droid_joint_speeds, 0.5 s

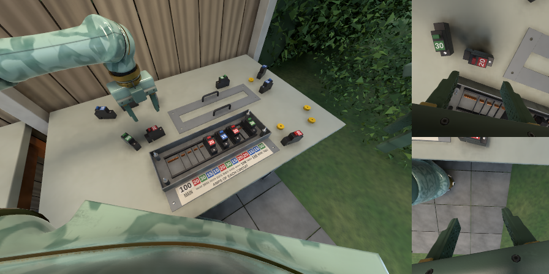R joints 126 80 -107 116 -122 120 -58, 390 -400 213, 1 0 -100, 80 -60 0, 66. L joints 100 58 -90 116 129 -112 -39, 430 262 152, -1 0 -100, 72 -69 -1, 66. Torso joints 327. Base. Head 9 56. Camera 140 12 490, 55 8 -83, 15 -99 0

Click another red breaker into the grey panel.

[0.00, 0.00, 0.00, 0.00, 0.00, 0.00, 0.00, 0.40, 0.00, 0.00, 0.00, 0.00, 0.00, 0.00, 0.00, 0.40, 0.000, -0.030, 0.053, -0.082, 0.00, 0.00]
